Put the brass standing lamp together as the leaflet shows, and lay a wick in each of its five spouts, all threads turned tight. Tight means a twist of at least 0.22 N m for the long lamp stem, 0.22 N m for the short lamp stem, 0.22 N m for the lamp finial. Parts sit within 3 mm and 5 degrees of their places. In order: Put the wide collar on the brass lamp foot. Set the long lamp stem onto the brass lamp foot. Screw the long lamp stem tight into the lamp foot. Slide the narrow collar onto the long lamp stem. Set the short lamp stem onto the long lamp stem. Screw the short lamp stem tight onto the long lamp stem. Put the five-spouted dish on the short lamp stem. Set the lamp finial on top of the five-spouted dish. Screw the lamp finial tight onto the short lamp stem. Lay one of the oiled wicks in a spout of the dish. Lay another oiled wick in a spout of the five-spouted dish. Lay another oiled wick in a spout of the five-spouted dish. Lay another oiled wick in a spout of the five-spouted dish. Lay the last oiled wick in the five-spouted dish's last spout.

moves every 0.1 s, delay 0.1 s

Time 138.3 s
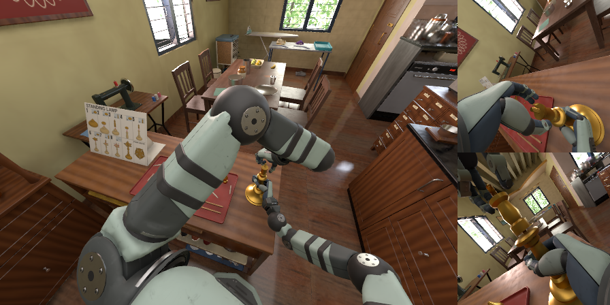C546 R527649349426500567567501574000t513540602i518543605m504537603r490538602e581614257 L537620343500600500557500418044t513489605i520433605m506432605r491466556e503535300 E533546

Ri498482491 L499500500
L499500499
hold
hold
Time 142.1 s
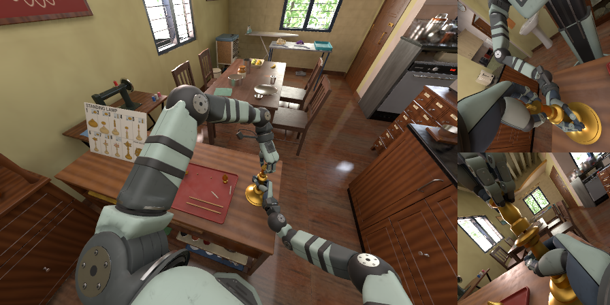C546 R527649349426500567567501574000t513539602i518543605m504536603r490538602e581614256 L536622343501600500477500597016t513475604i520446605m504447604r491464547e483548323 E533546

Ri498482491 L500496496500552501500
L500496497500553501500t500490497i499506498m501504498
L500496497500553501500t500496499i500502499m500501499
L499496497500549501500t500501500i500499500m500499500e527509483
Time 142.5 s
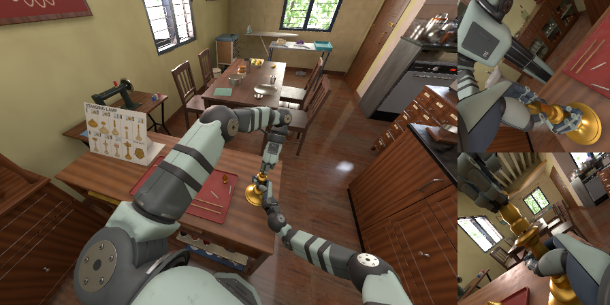C546 R526649348426500567567501574000t513539602i518542605m504536603r490538602e581614256 L536622343500600500552500586017t513475604i520446605m505447605r491464547e498557318 E533546

Ri498482491 L499496497500530501500
L499496497500511500500m500499500
Lt499500500i499500500m500499500
L498499498500500500500t499501500i500499500m500497500
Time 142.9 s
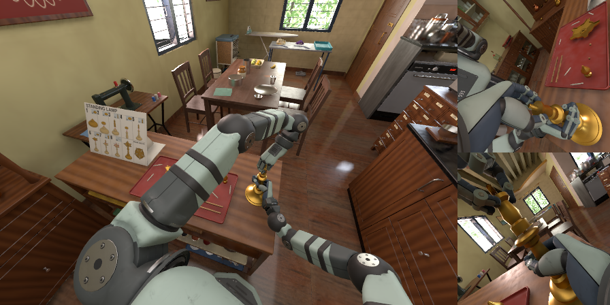C546 R526649349426500567567501574000t513539602i518543605m504536603r490538602e581614257 L536622343500600500579500561022t514478604i521443605m505445605r491464547e502556315 E533546

Lt499506500i500494500m500491500r500501502
Lt499508500i500492500m500489500r500502505
Li499494500m500493500r500502506
Lt500503500
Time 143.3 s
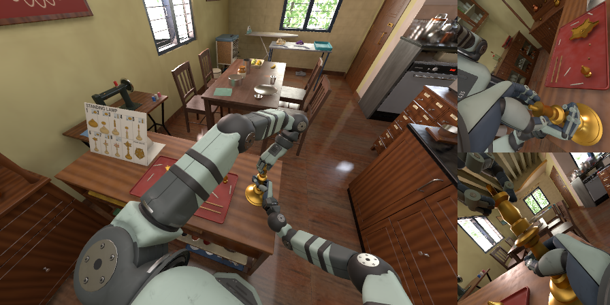C546 R527649349426500567567501574000t513539602i518543605m504536603r490538602e581614257 L536621343500600500579500561033t513483604i520438605m505437605r491465549e502556315 E533546

Lr500500504
Ri498481490 L499500498500486500500m501501500
L499500498501465500500
L498500499501452500500
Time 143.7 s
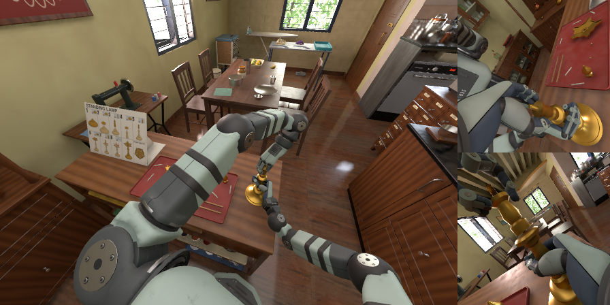C546 R526649349426500567567501574000t513539602i518542605m504536603r490538602e581614257 L536622343500600500570500571039t512486604i519435605m505435605r491466555e499556317 E533546

L498499499500448500500
L499499498500447499500
L499499498501447499500
L499499498501447500500
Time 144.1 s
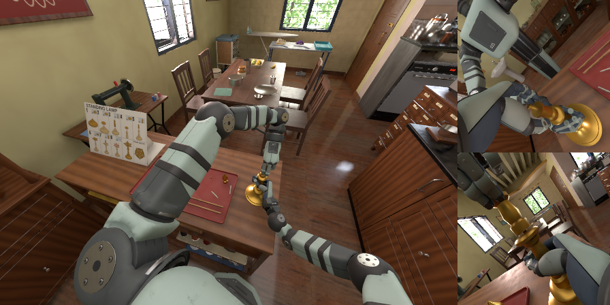C546 R527649349426500567567501574000t513539602i518542605m504536603r490538602e581614257 L536622342500600500500500600038t512486604i519435605m506436605r491466555e484549323 E533546

L500500498500448500500
L500500498500447499500
L500499499501448499500
L500498498501448499500e463485497
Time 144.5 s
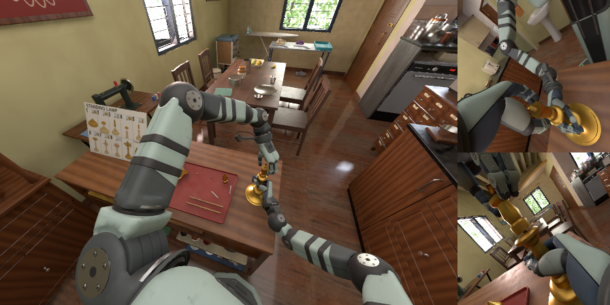C546 R527649349426500567567501574000t513539602i518542605m504536603r490538602e581614257 L536622342500600500430500572038t512486604i519435605m506436605r491466555e467539323 E533546

L500499498501448500500
L500500499501447500500
L501499499501447500500
L501498499501447500500
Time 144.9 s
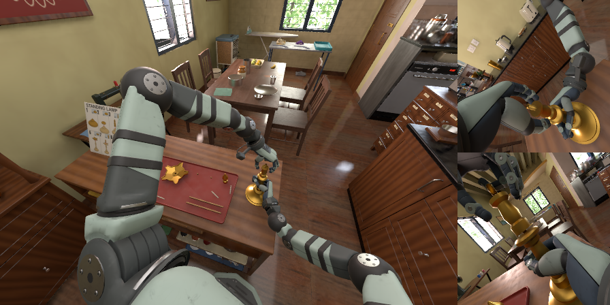C546 R527649349426500567567501574000t513539602i518542605m504536603r490538602e582614257 L536622342499600500401499513038t512486604i519435605m506436605r491466555e458534321 E533546

L501498499501447500500e515486488
L501498499501447500500
L500499499501447500500
L501498499502447500500
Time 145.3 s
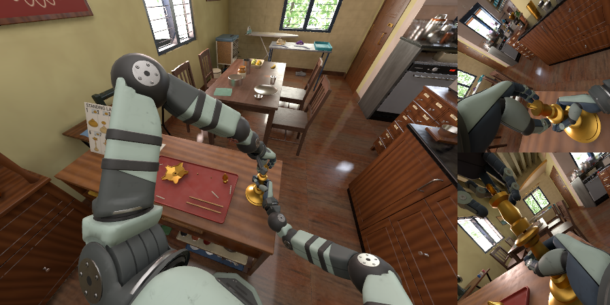C546 R527648349426500567567501574000t513539602i518542605m504536603r490538602e582613257 L536622343499600499420499440038t512486604i519435605m506436605r491466555e463528316 E533546

L502498499502447500500
L502498499501447500500
L501499499501447500500
L501499499501447500500
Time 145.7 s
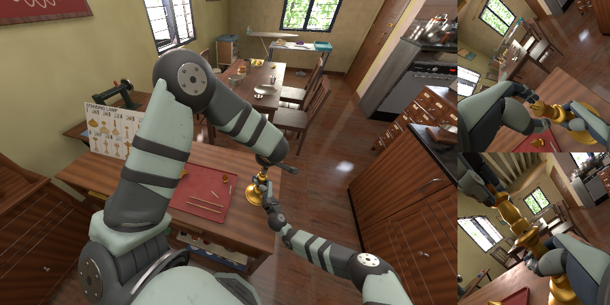C546 R527648349426500567567501574000t513539602i518542605m504536603r490538602e581614257 L536621343500600499495499400038t512486604i519435605m506436605r491466555e490527304 E533546

Rt505511495 L501499499501447500500
L501500497501460499500
L500500497500481500500
hold
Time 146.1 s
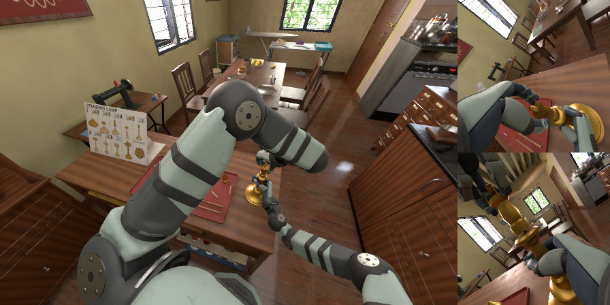C546 R526648349426500567567501574000t513539602i518542605m504536603r490538602e581613257 L536622343500600500556500417038t512486604i519435605m506436605r491466555e503535300 E533546

Rt505510496 L498499499500500500500
hold
hold
hold
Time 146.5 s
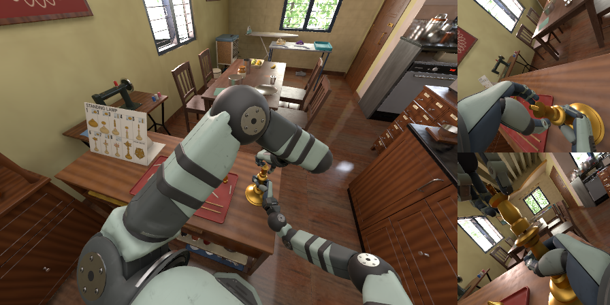C546 R527648349426500567567501574000t513539602i518542605m504536603r490538602e581613257 L536621343500600500557500418038t512486604i519435605m506436605r491466555e503535300 E533546

hold
Lt500496500i500504500m500503500
Lt500495500i500505500m500504500
Lt500495500i500505500m500504500
Lt500496500i500505500m500504500
Lt500496500i501505500m500504500
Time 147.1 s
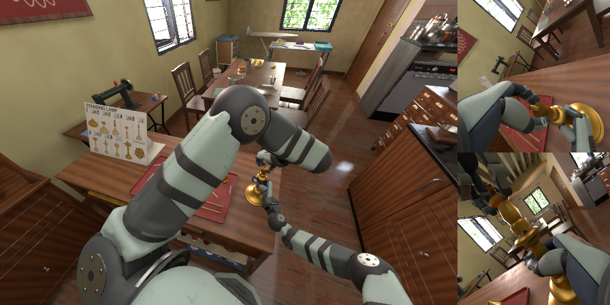C546 R527648349426500567567501574000t513539602i518542605m504536603r490538602e581613257 L536621343500600500557500418029t513482604i519440605m506440605r491466555e503535300 E533546

Lt500496500i501505500m500504500
Lt500501500i500505500m500504500
Rt505511495 Li500501500m500504501
Lt500497499i499502499m499500500
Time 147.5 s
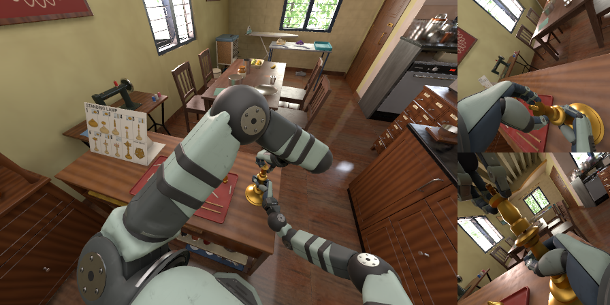C546 R527648349426500567567501574000t513539602i518542605m504536603r490538602e581613257 L536621343500600500557500418024t513481605i520444606m505444606r491466555e503535300 E533546

Lt501489498i499504499m500502499r500500499
L500499498t501483496i499507498m500504497r500500497
Lt502481495i499509498m500507497
L499499499500514500500
L499499500500535500500i499510497r500500498e475483510
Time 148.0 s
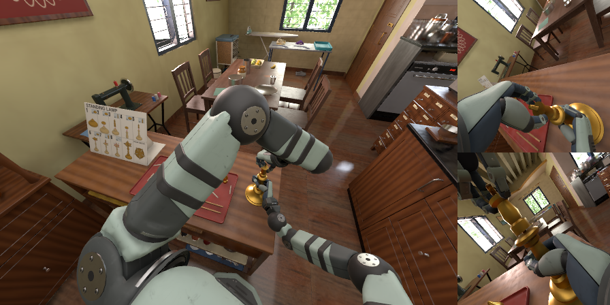C546 R526648349426500567567501574000t513539602i518542605m504536603r490538602e581613257 L536621342500600499550500414021t513478604i520445606m505444605r491466552e501533300 E533546

L498499499500548500500r500500498
L498500499500552500500r500500498
L499500499499553500500t501483495r500499498
L499500498499553500500
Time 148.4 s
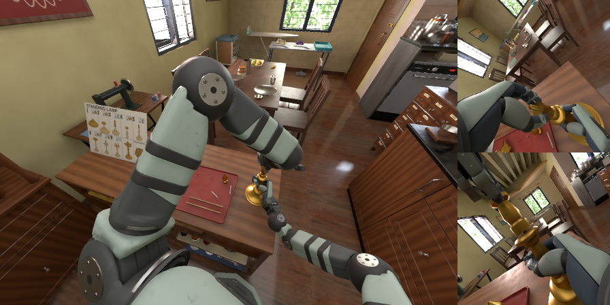C546 R527649349426500567567501574000t513539602i518542605m504536603r490538602e581614257 L536622343500600500480500402021t513478604i521445605m505445605r491466550e484525306 E533546

L499500498499553500500r500499498
L499501498499553500500e444512528
L499501498499554500500
L499500498499554500500i498510497m500508497r500499499
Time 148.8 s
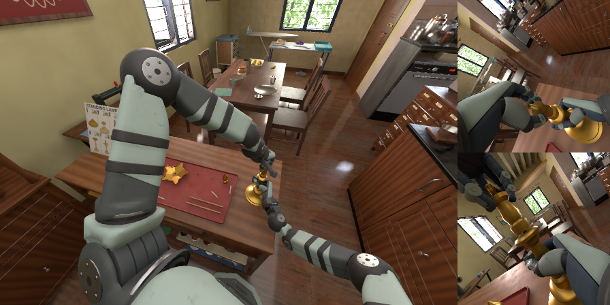C546 R527649349426500567567501574000t513539602i518542605m504536603r490538602e581614257 L536622342499600500423499436020t513477604i521445605m505444605r491465548e467526313 E533546

L500499498500554499500
L501498498499553499500t501487496r500499499
L501498498499553499500
L501498498500554500500
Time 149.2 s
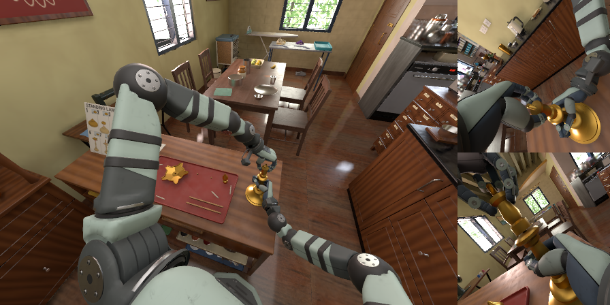C546 R527649349426500567567501574000t513539602i518542605m504536603r490538602e582614256 L536622342500600500402500518017t512476604i520446605m505446604r491464547e459535321 E533546

L500497497500554500500
L500497497500553500500
L500497497499553500500
L500497497499553500500
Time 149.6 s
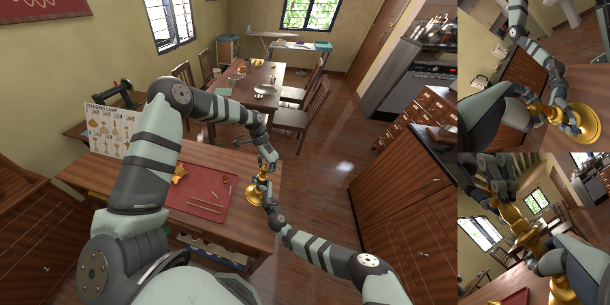C546 R527649349426500567567501574000t513539602i518542605m504536603r490538602e581614256 L536622342500600501435500576017t512476604i520446605m505446604r491464547e468540323 E533546

L500497497499553500500
L499496497500553500500
L499496496500553501500
L499496496500553501500m499506498
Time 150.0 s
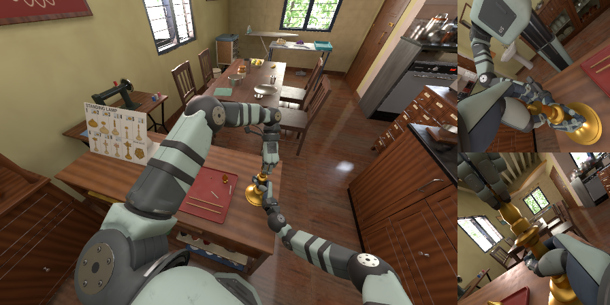C546 R526649348426500567567501574000t513539602i518542605m504536603r490538602e581614256 L536622342501600500517500599018t512476604i520446605m506446605r491464547e490552321 E533546

L499496497500553501500t501493499i499504499m500503499e535516484
L499496497500552501500t499500500i500499500m500499500
L499495497500539501500
L498496497500518500500t500500499m500499500
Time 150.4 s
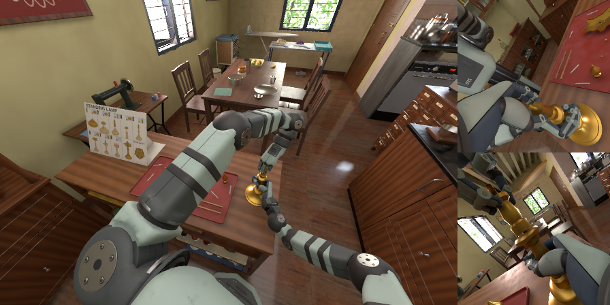C546 R526649349426500567567501574000t513539602i518542605m504536603r490538602e581614257 L536622342500600500577500564022t513479604i521444606m505444605r491464547e502555315 E533546

Rt506511495 L498498498500490500500t500500499i500500499m500500499
L498499499500465500500t500500499i500500499m500499499
L498500499500451500500t500503500i500495500m500495499r500500501
L498500498500448500500t500507500i499491500m500491500r500501504
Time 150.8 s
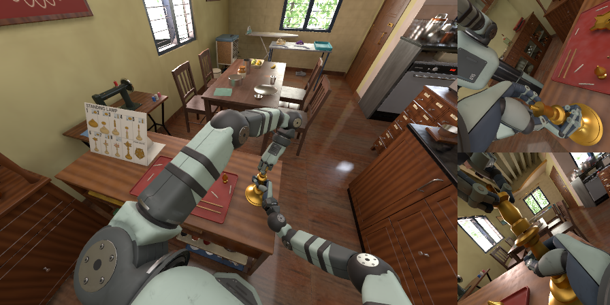C546 R526649349426500567567501574000t513539602i518542605m504536603r490538602e581614257 L536621342500600500556500583025t512480604i521443605m505443605r491464547e499555317 E533546

L499500498500447500500
L499500498501447500500t500503501i499496500m500496501r500501504
L499500498501448500500r500501504
L500499498500447499500r500501504
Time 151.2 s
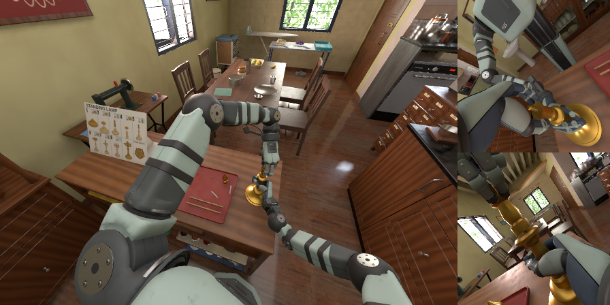C546 R527649349426500567567501574000t513539602i518542605m504536603r490538602e581614257 L536622342499600500482499598039t512486604i520435605m505435605r491465552e485548323 E533546

L500499499500447499500i500501500
L500499499501448500500
L500500498501447500500e462486498
Re499505497 L501499498501447499500
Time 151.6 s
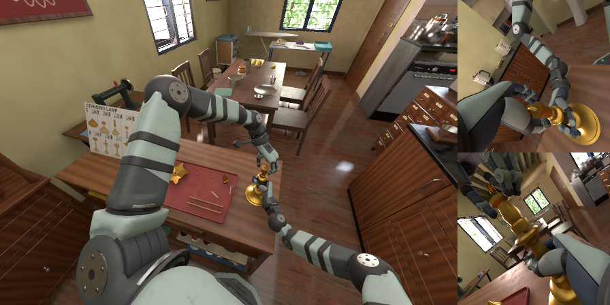C546 R527649349426500567567501574000t513539602i518542605m504536603r490538602e581614257 L536622342499600500413499549038t512486605i520435605m505435605r491466555e463538323 E533546

L500499499501448500500
L500499499501448500500
L501499499501447500500
L501499499501447500500
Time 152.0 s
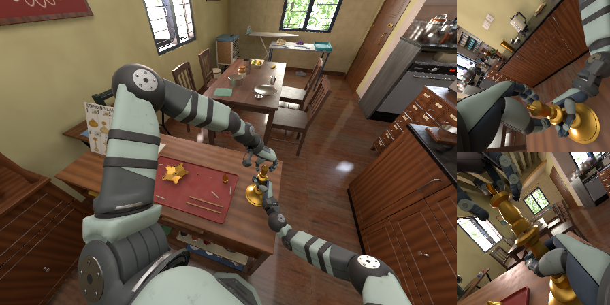C546 R527649349426500567567501574000t513539602i518542605m504536603r490538602e582615256 L536622342499600499403499474038t512486605i520436605m505435605r491466555e457532319 E533546

L501498499501447500500
L501498500502447500500
L502498500502447500500
L502498499501447500500
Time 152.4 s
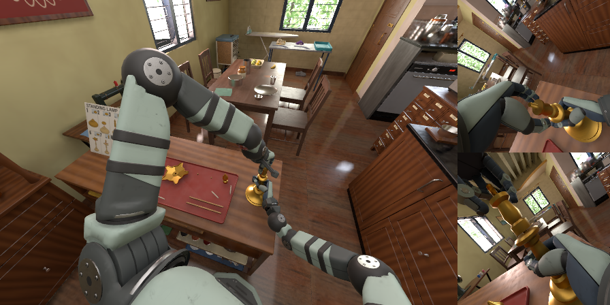C546 R527649349426500567567501574000t513539602i518542605m504536603r490538602e582615256 L536622343499600500448499414038t512486605i520436605m505435605r491466555e474525311 E533546

L501498499501446499500
L501499499501446500500e552515483
L501499499501447500500
L501500498500447500500
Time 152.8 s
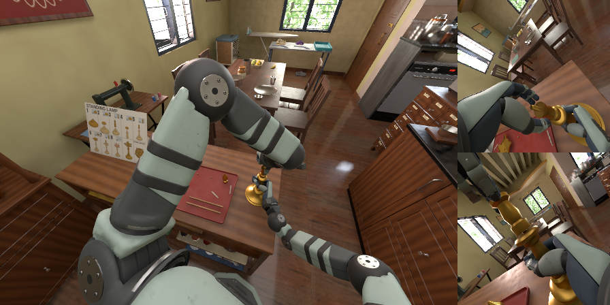C546 R527649349426500567567501574000t513539602i518542605m504536603r490538602e581615256 L536622343500600500523500403038t512486605i520436605m505435605r491466555e495530303 E533546

L501500497500460500500
L501500497500481500500
L499499499e507503495
Le503501497
